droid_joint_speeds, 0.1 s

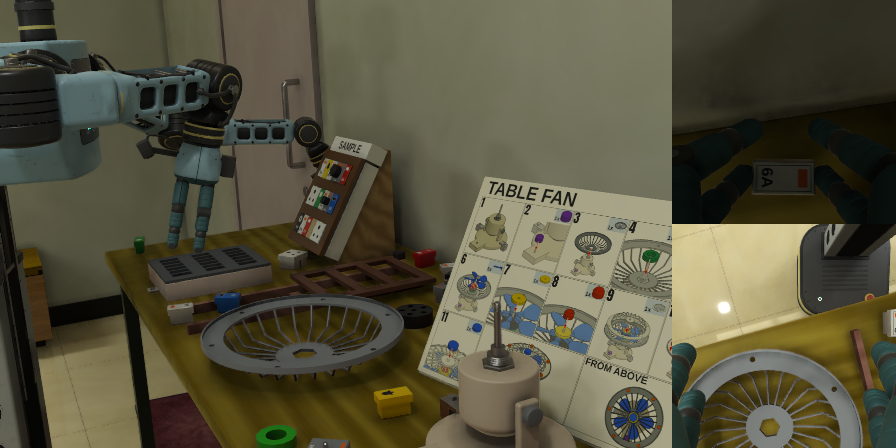R joints 76 86 -77 135 100 -100 -41, 286 -300 210, -26 0 -97, 0 100 0, 112, tips 19 -66 131, 19 66 131, -19 66 131, -19 -66 131. L joints 49 40 -41 52 51 -58 97, 660 430 66, 46 5 -88, 10 -99 0, 29, tips 19 23 131, 19 -21 130, -19 -29 131, -19 29 131. Torso joints 741. Base. Camera 343 -1472 481, 14 96 -23, 99 -16 -6

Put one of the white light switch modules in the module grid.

[0.00, 0.00, 0.00, -0.01, 0.00, 0.00, -0.01, 0.00, 0.000, 0.000, 0.000, 0.000, 0.000, 0.000, 0.000, 0.000, 0.000, 0.000, 0.000, 0.000, -0.36, 0.50, 0.28, 0.49, 1.01, -0.28, -1.79, 0.71, 0.000, 0.000, 0.000, 0.000, 0.000, 0.000, 0.000, 0.012, 0.006, 0.000, -0.012, 0.006, 0.000, 0.000, 0.000, 0.00]
